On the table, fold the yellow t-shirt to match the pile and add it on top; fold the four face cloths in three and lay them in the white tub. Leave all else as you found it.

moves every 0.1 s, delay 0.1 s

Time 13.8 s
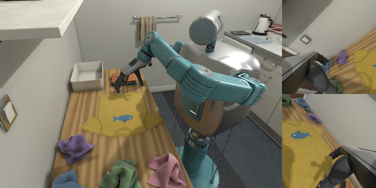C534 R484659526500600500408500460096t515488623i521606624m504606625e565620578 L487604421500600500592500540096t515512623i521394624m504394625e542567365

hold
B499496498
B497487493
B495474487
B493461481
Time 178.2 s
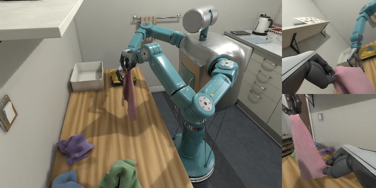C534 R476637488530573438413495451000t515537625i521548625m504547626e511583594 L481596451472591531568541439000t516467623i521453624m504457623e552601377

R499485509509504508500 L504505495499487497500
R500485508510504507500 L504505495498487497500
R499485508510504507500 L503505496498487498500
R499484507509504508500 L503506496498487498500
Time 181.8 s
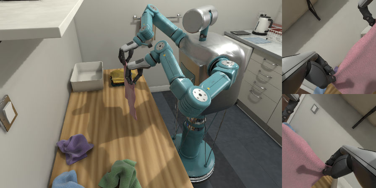C534 R474610497476597491410474466000t515538625i521548625m504547625e516554582 L487610441475597498596526508000t515467623i521454624m504457623e548596380

hold
hold
hold
hold
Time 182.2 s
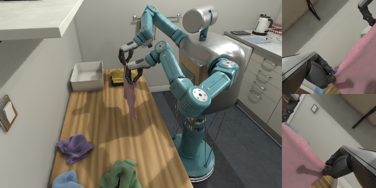C534 R474610497476597491410474466000t515538625i521548625m504547625e516554582 L487610441475597498596526508000t515467623i521454624m504457623e548596380

hold
hold
hold
hold
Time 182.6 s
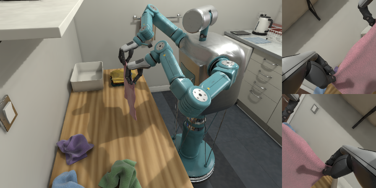C534 R474610497476597491410474466000t515537625i521548625m504547625e516554582 L487610441475597498596526508000t515467623i521454624m504457623e548596380

hold
hold
hold
hold
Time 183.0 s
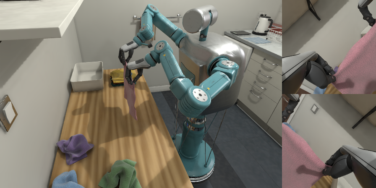C534 R474610497476597491410474466000t515538625i521548625m504547625e516554582 L487610441475597498596526508000t515467623i521454624m504457623e548596380

hold
hold
hold
hold
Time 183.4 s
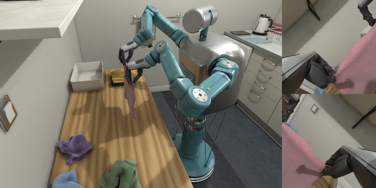C534 R474610497476597491410474466000t515538625i521548625m504547625e516554582 L487610441475597498596526508000t515467623i521454624m504457623e548596380

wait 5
R504502501501500499500 L504504501500500499500
R509505502501500498500 L508509502500500498500
R511508502501500497500 L511513503501500497500
R512510502502500496500 L512515503501499496500
